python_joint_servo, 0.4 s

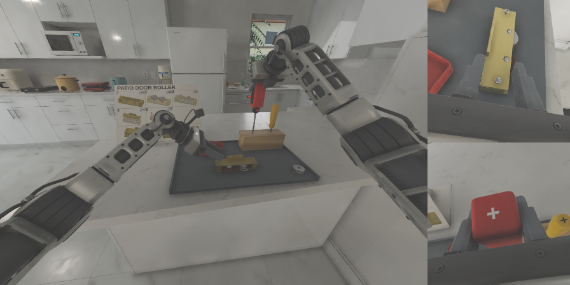R joints 91 27 -44 63 -137 81 21, 697 -262 275, 81 -1 -59, -1 -100 0, 42. L joints 70 8 -50 63 -86 73 -49, 549 -87 77, -2 -82 -58, -100 2 0, 35. Torso joints 362. Base. Camera 131 -12 348, 87 -12 -47, -14 -99 0
right.servo_j([1.580, 0.474, -0.762, 1.104, -2.392, 1.415, 0.360])
right.gripper.move(0.042)
left.servo_j([1.220, 0.141, -0.875, 1.093, -1.496, 1.281, -0.858])
left.gripper.move(0.035)
torso.move(0.362)
base.move(0.000, 0.000, 0.000)

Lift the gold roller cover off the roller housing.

right.servo_j([1.592, 0.458, -0.772, 1.063, -2.412, 1.396, 0.364])
right.gripper.move(0.032)
left.servo_j([1.346, -0.052, -0.929, 0.814, -1.529, 1.283, -0.896])
left.gripper.move(0.013)
